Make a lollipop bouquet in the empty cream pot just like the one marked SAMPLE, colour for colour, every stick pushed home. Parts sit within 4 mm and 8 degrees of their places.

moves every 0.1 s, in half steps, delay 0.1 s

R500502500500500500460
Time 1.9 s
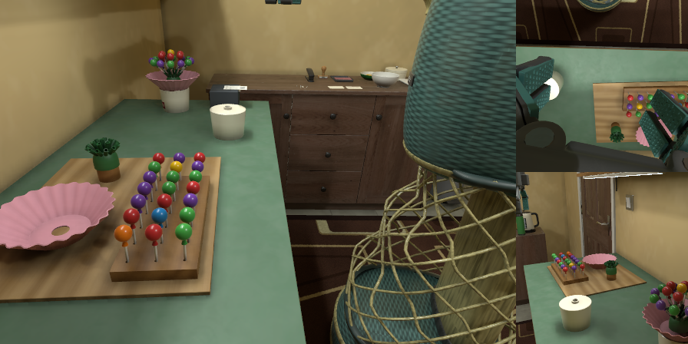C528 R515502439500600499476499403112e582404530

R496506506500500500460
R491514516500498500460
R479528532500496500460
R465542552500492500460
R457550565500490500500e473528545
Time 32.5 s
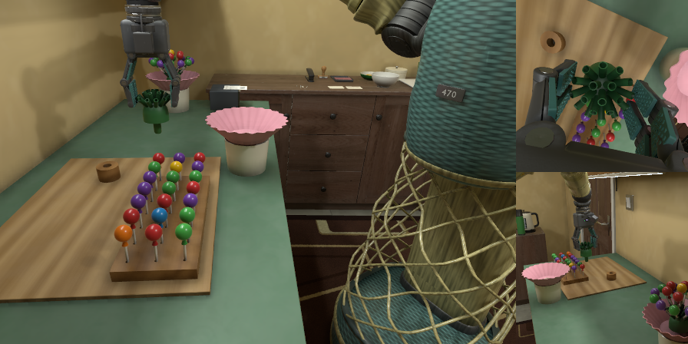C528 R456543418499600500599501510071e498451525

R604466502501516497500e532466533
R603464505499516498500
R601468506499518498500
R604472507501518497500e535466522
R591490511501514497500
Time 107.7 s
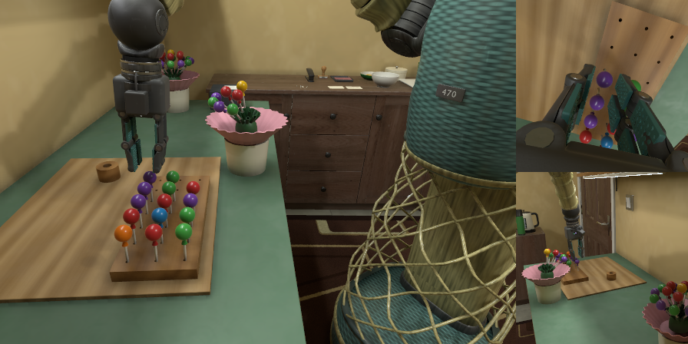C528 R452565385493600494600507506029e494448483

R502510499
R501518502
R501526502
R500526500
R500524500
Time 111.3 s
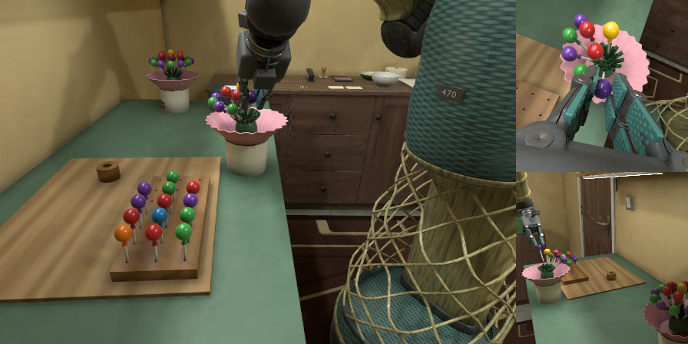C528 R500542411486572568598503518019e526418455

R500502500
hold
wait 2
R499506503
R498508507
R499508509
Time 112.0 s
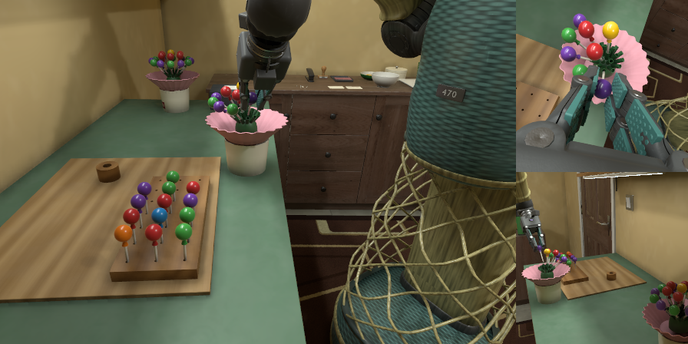C528 R499543412486572568598503518019e526418455

R500506506
R499508504
R499510503
R499510504
R502508506
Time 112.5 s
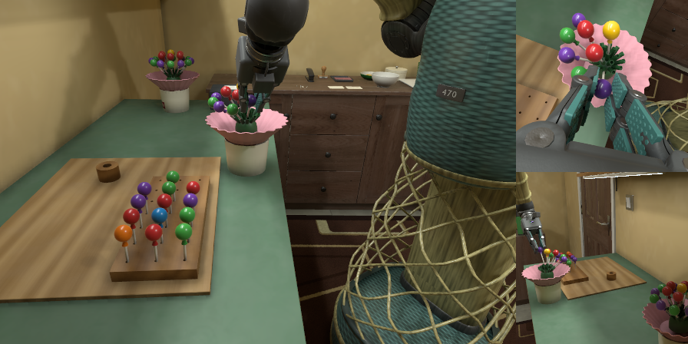C528 R499544413486572568598503518019e525419455

R500508506
R500510506
R498510507
R499510509
R501508508
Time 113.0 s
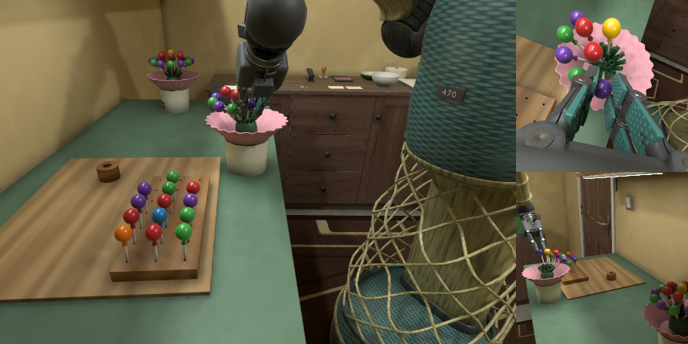C528 R499547415486572568598503518019e524419456

R500508506
R500508506
R500510506
R499508504
R499506504
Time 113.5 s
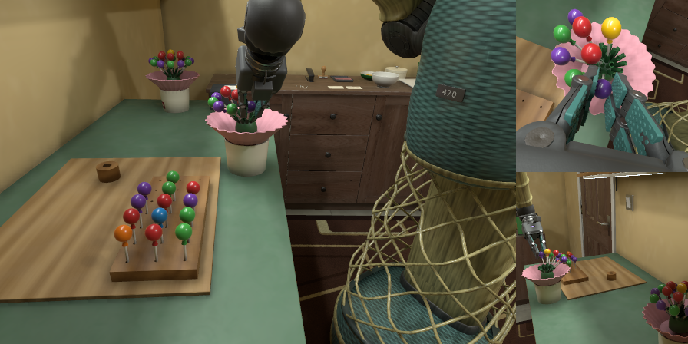C528 R499548417486572568598503518019e524420456

R499506504
R500502500
hold
hold
hold
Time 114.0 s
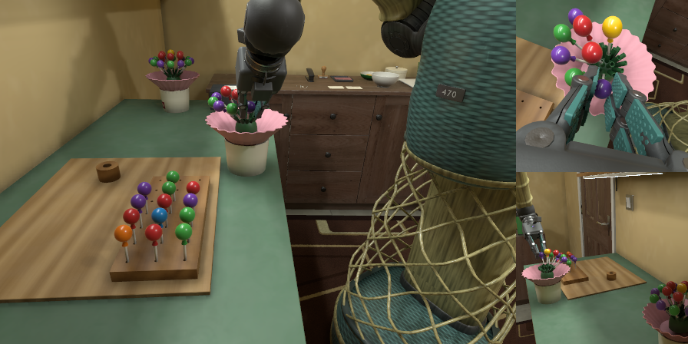C528 R499548417485572568598503518019e524420456

hold
hold
R493502498500510500500
R485502499500522500500
R478504499500528500500
R479504501500530500500
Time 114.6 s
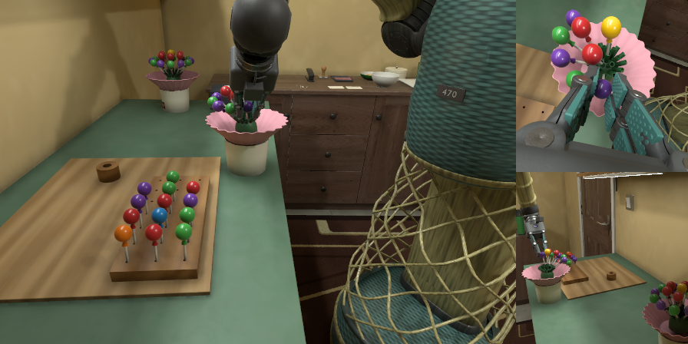C528 R496548417495572569600503504019e522422456

R480504503500532500500
R479502505500532500500e479514513
R477504506501532502500e480514515
R477504508501532502500
R481504506501530502500
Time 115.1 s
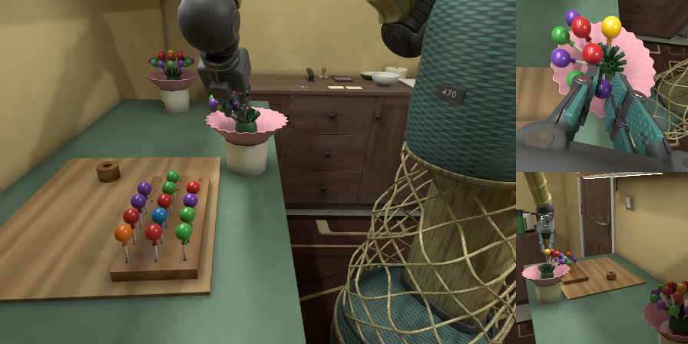C528 R490548417517572568596503473019e516426458

R485504507500524500500
R491502505500512500500
hold
R502504499501500502500
R502504499
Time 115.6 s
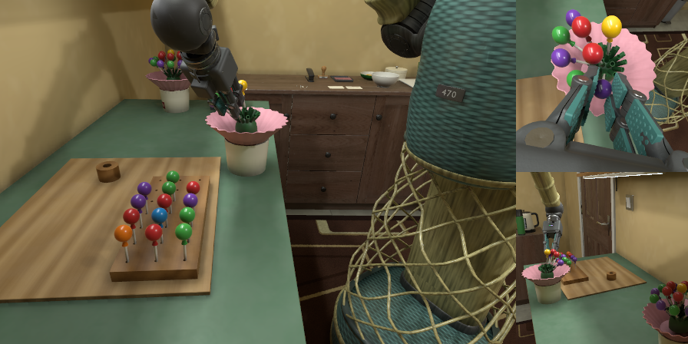C528 R488548418524572565593503463019e514428459

hold
hold
R501502502498500501510
hold
hold
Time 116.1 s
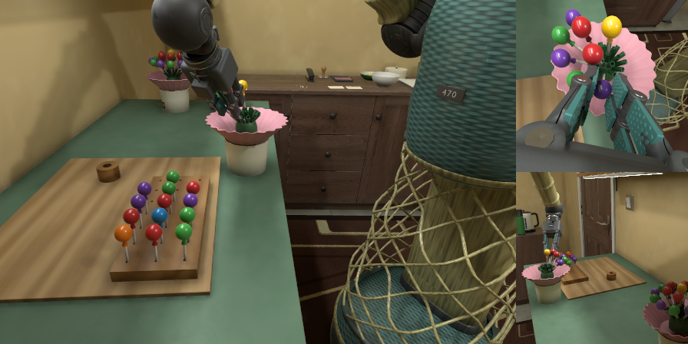C528 R488549418524572565593503462029e514428459

hold
R499498496
R496490489
R490480478
R483472462494496502500
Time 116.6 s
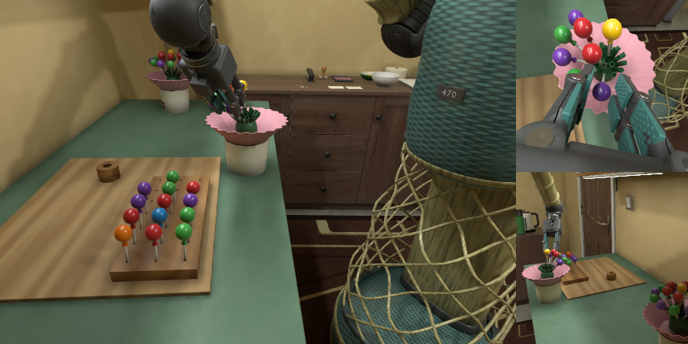C528 R486546416524572565593503463029e515427458

R476476453488492502500
R471494457480488503500e494498519
R471514464472486505500e488500534
R470524468468484507500e489500537
R473526469471482508500e489502537
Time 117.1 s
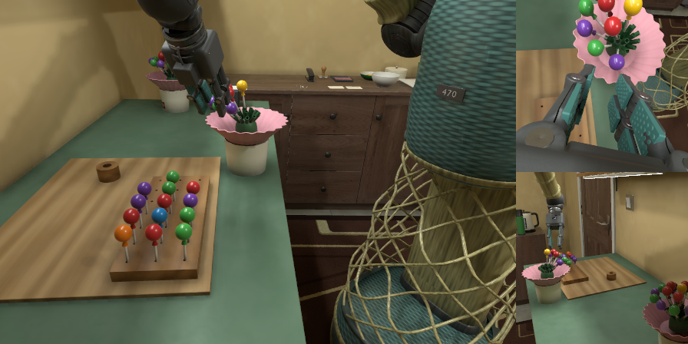C528 R478546404513586549597500475029e513428462

R474526467471482508500e486502539
R472526467468484507500
R473526469468484507500
R473528469468484507500
R474526469468482507500
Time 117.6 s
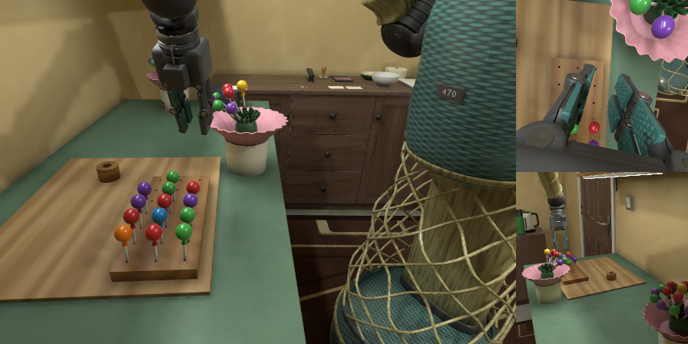C528 R471552396503596527599501488029e508430471

R474526469468482507500
R473526469468484507500
R473530469470484506500
R475538470471484508500e473530539
R481544475477488506500
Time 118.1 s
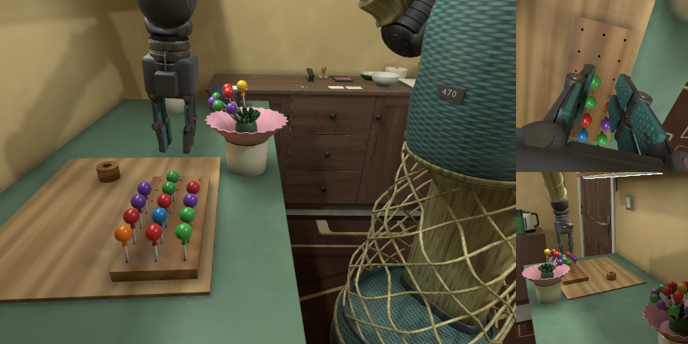C528 R464559387494600500600506503029e502437481

R491540486486492503500
R498530494
R502516499
R502506499498500501500
hold
